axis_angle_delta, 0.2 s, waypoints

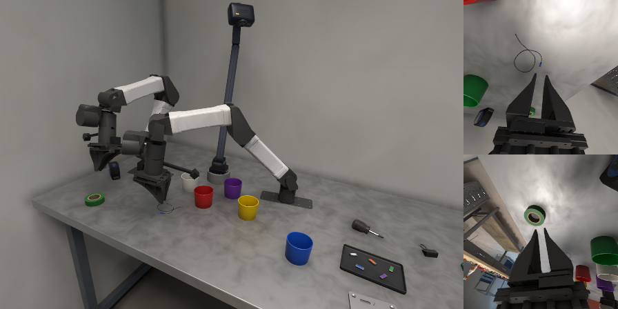R 268 -375 104, 34 13 -93, -93 16 -32, 13. L 306 -94 59, 3 -16 -99, 100 9 2, 17. Camera 919 284 507, -90 -23 -37, -27 96 6

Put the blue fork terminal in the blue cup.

right position: 0.0 0.0 0.0
left position: 0.1 -0.2 -1.2; rotation: -0.02 -0.02 -1.00 0.1; gripper: 1.3
